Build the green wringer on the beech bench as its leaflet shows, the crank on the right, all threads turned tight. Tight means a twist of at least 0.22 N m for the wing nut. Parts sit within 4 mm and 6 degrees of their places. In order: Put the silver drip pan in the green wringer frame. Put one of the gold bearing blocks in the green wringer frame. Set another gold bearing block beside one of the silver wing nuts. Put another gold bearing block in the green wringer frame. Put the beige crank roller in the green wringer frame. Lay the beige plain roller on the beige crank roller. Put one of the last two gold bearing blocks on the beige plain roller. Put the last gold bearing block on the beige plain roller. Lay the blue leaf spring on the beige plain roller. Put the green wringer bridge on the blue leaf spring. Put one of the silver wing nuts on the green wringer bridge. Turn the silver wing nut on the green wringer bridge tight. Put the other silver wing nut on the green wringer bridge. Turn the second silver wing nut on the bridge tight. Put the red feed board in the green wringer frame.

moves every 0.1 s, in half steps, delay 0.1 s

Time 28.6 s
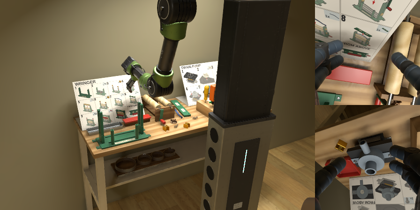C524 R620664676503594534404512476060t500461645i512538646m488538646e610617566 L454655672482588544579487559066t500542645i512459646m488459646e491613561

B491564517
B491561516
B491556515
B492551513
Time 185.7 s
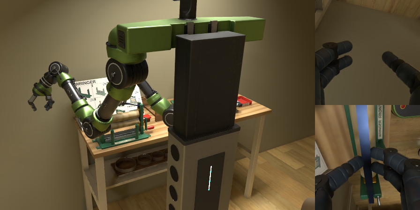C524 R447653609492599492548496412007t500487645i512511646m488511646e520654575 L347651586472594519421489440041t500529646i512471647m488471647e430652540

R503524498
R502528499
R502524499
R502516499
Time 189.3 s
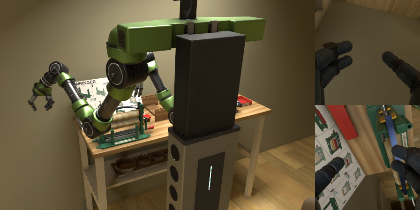C524 R471643636480598507516510402065t500458646i512541646m488541647e530657584 L347651586472594519421489440041t500529646i512471647m488471647e430652540

R590474598508548514500
R592482597508548514500
R590490598505548514500
R592506597502548513500
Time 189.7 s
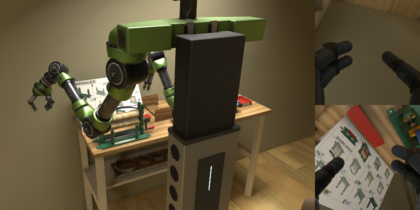C524 R485640653475595517487514402065t500458646i512541646m488541647e535657589 L347651586472594519421489440041t500529646i512471647m488471647e430652540

R589522596499550513500
R587538593498550511500
R583554591494550509500
R580566586493550507500
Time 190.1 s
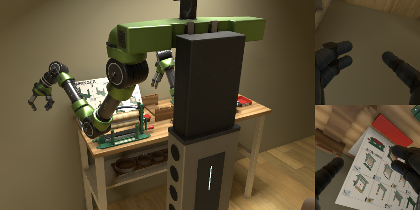C524 R499645669474594522459510409065t500458646i512541646m488541647e541658594 L347651586472594519421489440041t500529646i512471647m488471647e430652540

R577574583492550506500
R573578580490550502500
R572578579488548501500
R571578580487548499500
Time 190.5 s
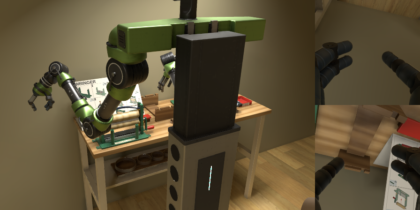C524 R512658684478595523435503424065t500458646i512541646m488541647e546658597 L347651586472594519421489440041t500529646i512471647m488471647e430652540

R572578579486546498500
R573578580485546496500
R573578580484544494500
R572578579485542493500
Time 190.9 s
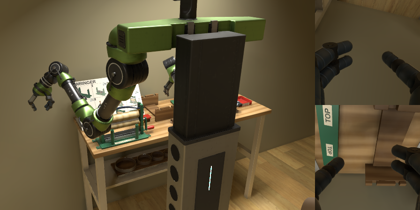C524 R523672697485597519417498444065t500458646i512541646m488541647e548654605 L347651586472594519421489440041t500529646i512471647m488471647e430652540

R568576577487538492500
R564570570490534492500
R554562560493528493500
R542552546494520495500
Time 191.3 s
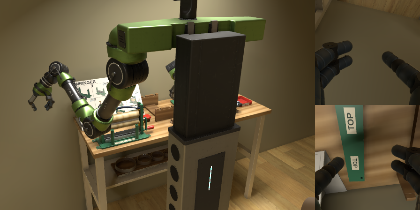C524 R534684710493599514407499463065t500458646i512541646m488541646e549647615 L347651586472594519421489440041t500529646i512471647m488471647e430652540

R527542532497512495500
R517532517499506498500
R509524509
R504516502
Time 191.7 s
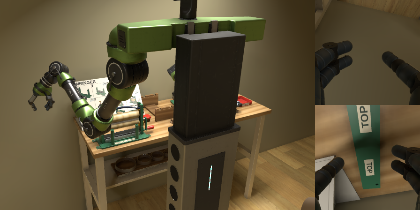C524 R538691714495599512405500468065t500458646i512541646m488541647e549643619 L347651586472594519421489440041t500529646i512471647m488471647e430652540

hold
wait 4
R500498497
R498498497
hold
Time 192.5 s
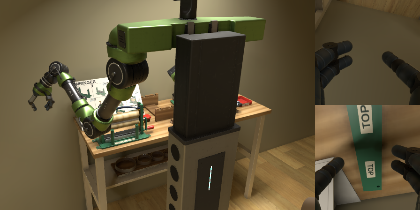C524 R538692715495599513405500468065t500458646i512541646m488541647e549643619 L347651586472594519421489440041t500529646i512471647m488471647e430652540

hold
hold
hold
R501514502
R501532504
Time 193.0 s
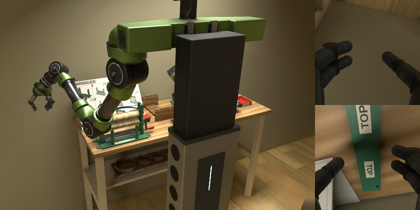C524 R537692715495599513405500468065t500458646i512541646m488541646e549643619 L347651586472594519421489440041t500529646i512471647m488471647e430652540

R499552506
R499560508
R499554506
R500540503
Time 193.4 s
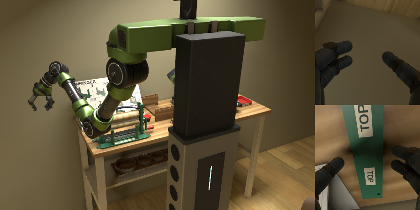C524 R537701716495599513405500468065t500458646i512541646m488541647e549642621 L347651586472594519421489440041t500529646i512471647m488471647e430652540

R500522500
R502508499502500499500
hold
hold
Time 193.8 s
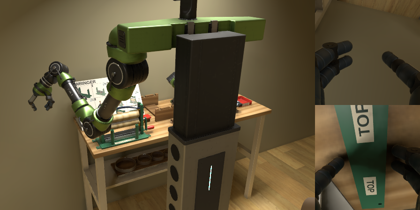C524 R537704717496599513405500468066t500458646i512541646m488541647e549641621 L347651586472594519421489440041t500529646i512471647m488471647e430652540

hold
R500502497
R499504498t500504500i500496501m500496500
Rt500512499i500488500m500488500
Rm500488500
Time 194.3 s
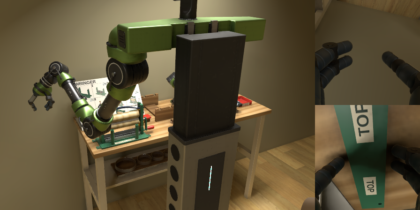C524 R537704716495599513405500468059t500462646i512539646m488537647e548641621 L347651586472594519421489439041t500529646i512471647m488471647e430652540

Rt500511500i500488500m500489500
Rt500499500i500490500m500495500
R503504498i500495500m500501500
Ri500495501
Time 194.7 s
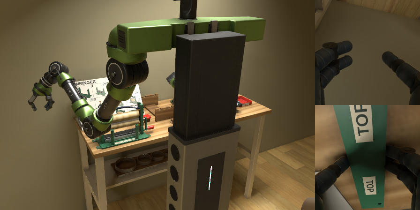C524 R536704716495599513405500468049t500465646i512531646m488531647e548641621 L347651586472594519421489439041t500529646i512471647m488471647e430652540

Rt500508499i500497500m500495499
Rt500520495i500487497m500485496
Rt500530490i500479494m500477493
Rt500530489i500476493m500475493
Rm500475492
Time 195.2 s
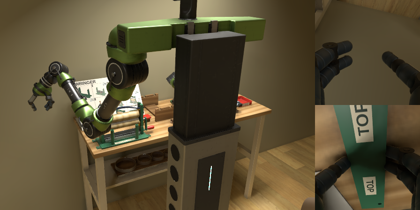C524 R536704717495599513405500468044t500469645i512530646m488530646e548641621 L347651586472594519421489440041t500529646i512471647m488471647e430652540

R503502498
R503494498
R503482498
R500462493
R494440487503498500500
R479420471505490504500
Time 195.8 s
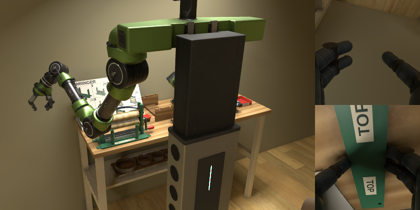C524 R537702716496599513405500468044t500469645i512530646m488530646e548642620 L348651586472594519421488440041t500529646i512471647m488471647e430652540

R467406452508482504500
R454400434511474505500
R448398426512470506500
R444400420513466508500
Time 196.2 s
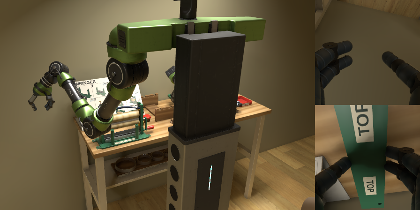C524 R531687709492598517409500458044t500469645i512530646m488530646e548650610 L348651586472594519421489440041t500529646i512471647m488471647e430652540

R444400420515462507500
R443400418513460505500
R444400420515460504500
R444400420514458502500
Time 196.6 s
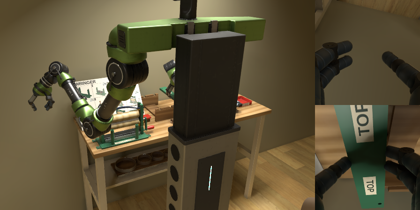C524 R521671695484596522420501440044t500469645i512530646m488530646e548656601 L347651586472594519421489439041t500529646i512471647m488471647e430652540

R444400420516458501500
R444400420514456500500
R442398421514456500500
R442400421510454498500
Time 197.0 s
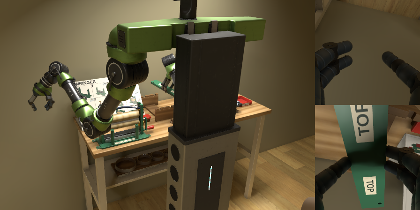C524 R511655682478594526437506423044t500469645i512530646m488530646e546658596 L347651586472594519421489440041t500529646i512471647m488471647e430652540

R442400421509454496500
R441404419508454494500
R436410415507454493500
R431424409506454491500
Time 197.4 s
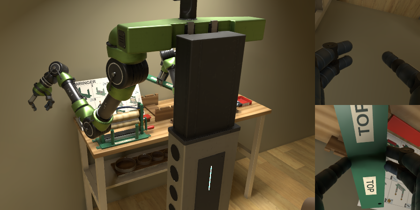C524 R501639669474593525459513410043t500469645i512530646m488530646e540656595 L347651586472594519421489440041t500529646i512471647m488471647e430652540

R427440402505454489500
R422462396501454487500
R420482393498456487500
R420502393496456488500
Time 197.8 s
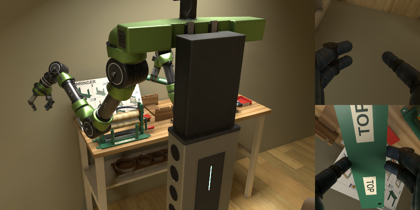C524 R489630653474594520485517402043t500469645i512530646m488530646e531654592 L347651586472594519421489439041t500529646i512471647m488471647e430652540

R419516395494456487500
R421524394492458489500
R421528394491458487500
R421528394489460488500
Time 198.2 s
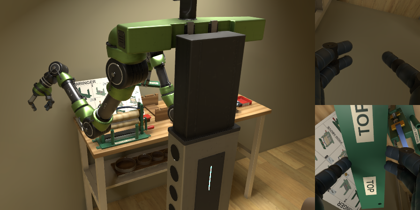C524 R475633635478597511511514402043t500469645i512530646m488530646e526655584 L347651586472594519421489439041t500529646i512471647m488471647e430652540

R421528394489460488500
R423526397490464490500
R426526401489466491500
R435522411490472492500
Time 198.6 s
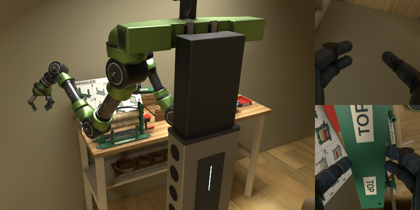C524 R461639617484599501534507406043t500469645i512530646m488530646e522655577 L347651586472594519421489439041t500529646i512471647m488471647e430652540

R444520424491476494500
R460520443493484497500
R474520462494490499500
R487518478
